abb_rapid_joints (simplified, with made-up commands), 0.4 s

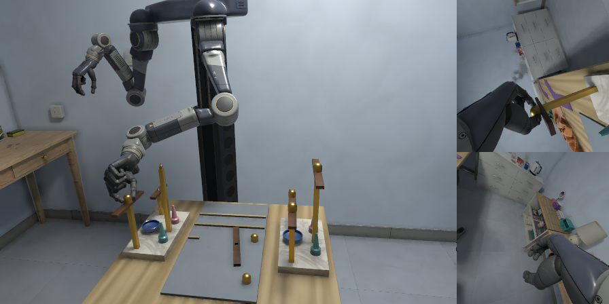R joints 86 31 -46 135 48 -113 -2, 331 -330 393, 0 0 -100, 100 0 0, 30, tips 15 24 125, 24 70 126, 7 69 125, -10 40 66, -21 39 59. L joints 50 37 -95 74 -36 -67 26, 570 339 189, 21 88 -44, -97 23 0, 6, tips 17 -33 124, 16 -64 126, 6 -45 63, -10 -42 57, -22 -41 51. Torso joints 740. Base. Camera 964 1116 605, -68 -65 -34, -68 73 -5
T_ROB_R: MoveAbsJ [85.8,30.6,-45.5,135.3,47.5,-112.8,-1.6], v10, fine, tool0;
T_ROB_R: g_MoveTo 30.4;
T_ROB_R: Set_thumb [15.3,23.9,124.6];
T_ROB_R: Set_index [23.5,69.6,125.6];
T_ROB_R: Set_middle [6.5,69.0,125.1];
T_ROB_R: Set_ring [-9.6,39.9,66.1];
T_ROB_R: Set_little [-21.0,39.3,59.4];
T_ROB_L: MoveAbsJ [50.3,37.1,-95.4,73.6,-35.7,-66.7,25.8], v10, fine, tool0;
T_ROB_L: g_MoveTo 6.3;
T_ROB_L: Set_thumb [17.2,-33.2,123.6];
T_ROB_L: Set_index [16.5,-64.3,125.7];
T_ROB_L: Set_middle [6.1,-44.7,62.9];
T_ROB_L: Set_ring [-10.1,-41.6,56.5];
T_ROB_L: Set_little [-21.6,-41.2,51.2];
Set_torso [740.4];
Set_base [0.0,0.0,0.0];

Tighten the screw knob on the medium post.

T_ROB_R: MoveAbsJ [85.8,30.6,-45.5,135.4,47.6,-112.8,-1.6], v10, fine, tool0;
T_ROB_R: Set_index [23.5,69.7,125.6];
T_ROB_R: Set_middle [6.5,68.9,125.1];
T_ROB_R: Set_ring [-9.7,39.8,66.1];
T_ROB_R: Set_little [-21.6,39.3,59.5];
T_ROB_L: MoveAbsJ [57.6,37.8,-101.2,77.1,-36.9,-59.8,24.5], v80, fine, tool0;
T_ROB_L: g_MoveTo 0.0;
T_ROB_L: Set_thumb [17.4,-55.3,115.5];
T_ROB_L: Set_index [19.8,-38.4,115.3];
T_ROB_L: Set_middle [6.1,-44.8,62.7];
T_ROB_L: Set_ring [-10.0,-43.6,55.6];
T_ROB_L: Set_little [-21.5,-42.2,51.2];
